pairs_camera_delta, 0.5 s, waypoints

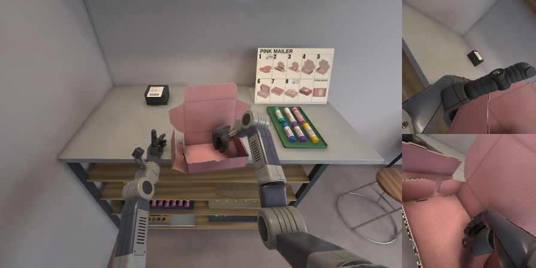R 79 63 766, -5 76 65, -63 -52 57, 9, tips 16 36 124, 21 59 125, 4 59 125, -13 60 122, -27 62 110. L -115 40 712, 71 -38 59, 70 30 -65, 89, tips 122 -2 32, 33 -105 124, 4 -107 125, -12 -107 122, -29 -103 103. Base. Head 0 42. Camera 1427, 0 -74 -67

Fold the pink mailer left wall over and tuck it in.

R: position x=+0 y=+9 z=+7 rotation rx=-0.9 ry=+0.0 rz=-0.1 grip=+15 thumb thumb_x=-2 thumb_y=-6 thumb_z=+1 index index_x=+0 index_y=+0 index_z=+0 middle middle_x=+0 middle_y=+17 middle_z=+6 ring ring_x=+0 ring_y=+0 ring_z=+0 little little_x=+0 little_y=+0 little_z=+0 | L: position x=+6 y=+49 z=-53 rotation rx=+0.0 ry=+0.2 rz=+0.0 grip=-1 thumb thumb_x=+0 thumb_y=+1 thumb_z=+0 index index_x=+0 index_y=+1 index_z=+1 middle middle_x=+0 middle_y=+0 middle_z=+0 ring ring_x=+0 ring_y=+0 ring_z=+0 little little_x=+1 little_y=-1 little_z=-1 | base forward=+0 left=+0 turn_left=+0.0 | head pan=+0.1 tilt=+0.1
